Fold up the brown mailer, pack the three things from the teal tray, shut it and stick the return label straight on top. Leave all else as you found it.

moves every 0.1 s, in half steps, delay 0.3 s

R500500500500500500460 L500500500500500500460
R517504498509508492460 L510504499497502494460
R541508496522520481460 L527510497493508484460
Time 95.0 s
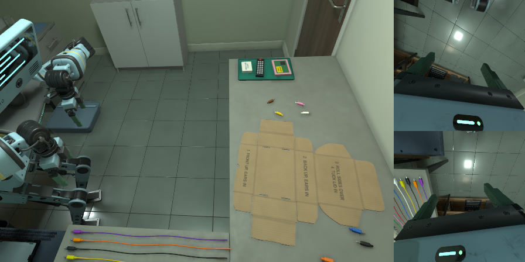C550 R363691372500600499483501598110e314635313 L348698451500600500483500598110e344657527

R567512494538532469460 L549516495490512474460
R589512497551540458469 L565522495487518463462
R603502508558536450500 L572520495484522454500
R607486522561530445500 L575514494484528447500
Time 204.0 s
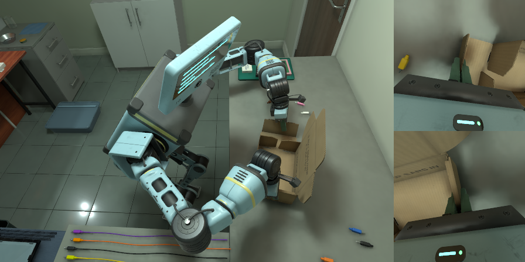C550 R556724353526596492470500405008e482672308 L579722433521595478470485406002e556677522

L485448453505502496500
L481454444502502497500
L480468438502502497500
L479480435500502496500
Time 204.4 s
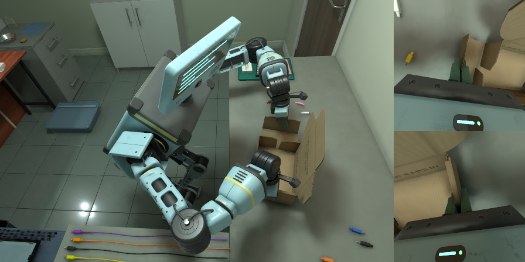C550 R555724352527596491469500405008e482672308 L578712429524596486470494405002e557670514

L480494438500502496500
L484506447498502496540
L487514458492502498540
L491516467484502500540
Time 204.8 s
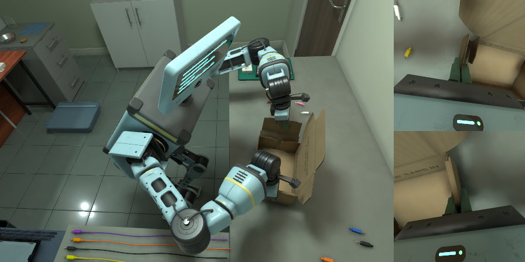C550 R555724352526596491470500405008e482672308 L574703419526596493470501405002e558663500

L496498466471502502526
L496482459465500505500
L494482446463500504500e503512511
L491490438467500502500
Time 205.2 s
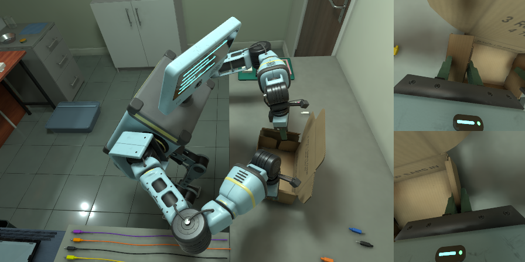C550 R556724353526596492470500405008e482672308 L572704411526596488469496405042e558662493

L490506441
L489524450499500497494
L492540466512500495500
L495548481519500495488
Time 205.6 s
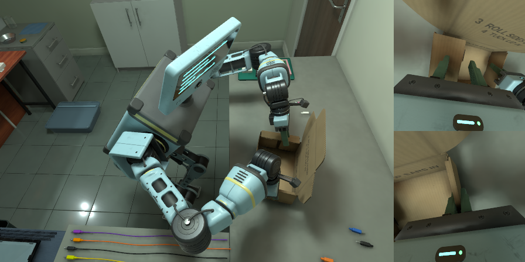C550 R556724353526596492469501405008e482672308 L570701400524591465470473408046e559665495

L499552497520500493500
L503552506517500494486
L508552514517500494500
L511550518517500494485
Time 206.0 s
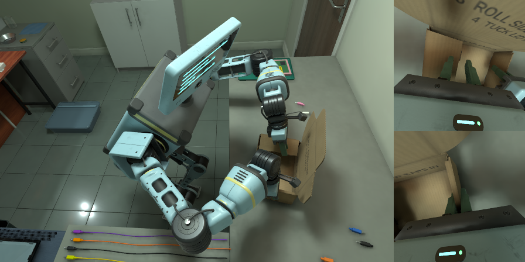C550 R556724353526596492469500405008e482672308 L568710393527593474469483406028e558667485

L513548521518500492500
L512544520517500491500
L512538516514500492500
L509528512511500493500
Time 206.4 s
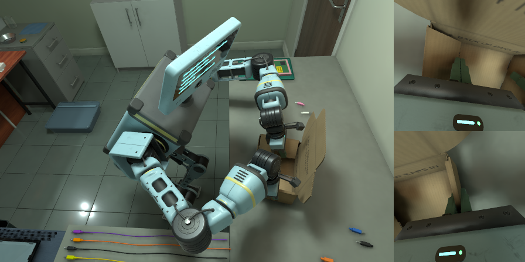C550 R556724353526596491469500405008e482672308 L570720397532594487469497405000e558669481

L512520516511500493500
L511514522509500496500e500494504
L511506525508500498500
L512502527
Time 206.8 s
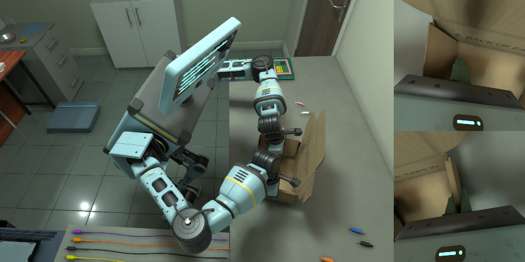C550 R556724353526596491469500405008e482672308 L572727400538593496469508405000e558671479

L514500528503498499500
L514498528
L515498527499500497500
L516498525498502492500
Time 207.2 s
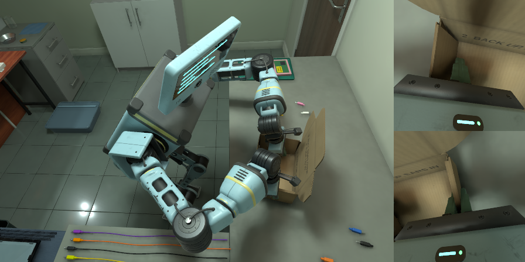C550 R556724354527596491469500405008e483672308 L573728405539592500469514406000e558670480

L514496515494504483500
L516494512492504477500
L517500510493502480500
L515508511494500485500
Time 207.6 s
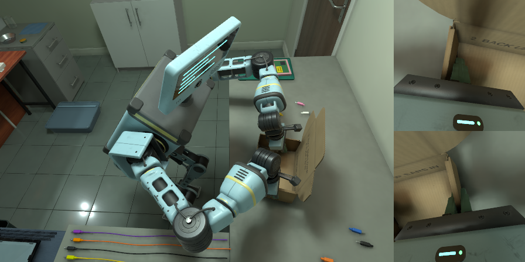C550 R556724354527596492469500405008e483672308 L575728408542591500469514406000e559670484

L512516511
L512524511499500493500
L512528511
L510532510
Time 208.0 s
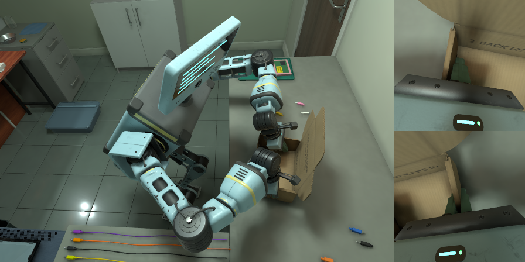C550 R556724354527596492470500405008e483672309 L576727408550586496469513406000e559669486

L510532510
hold
L510530510
hold
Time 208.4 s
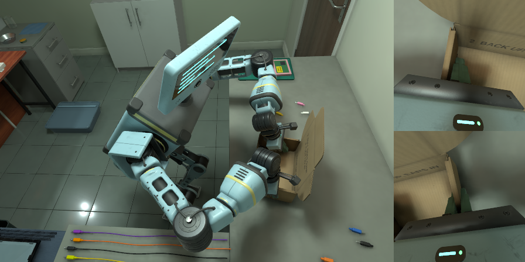C550 R556724354526596492469500405008e483672309 L576728408551586496469514406000e559669486

hold
L508530502
R500508488500500496510 L505530496
L505528491
L503526490
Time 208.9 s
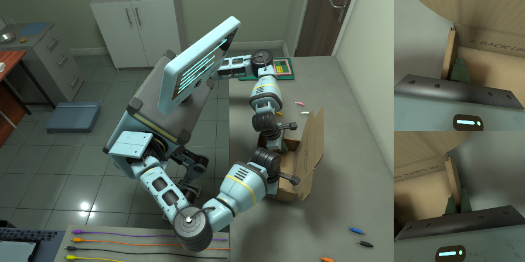C550 R556724354526596492469500405008e483672309 L576728408551586496469514406000e559669485

R504502498 L504524493
hold
hold
R503502499500500500482 L499502490491498504500
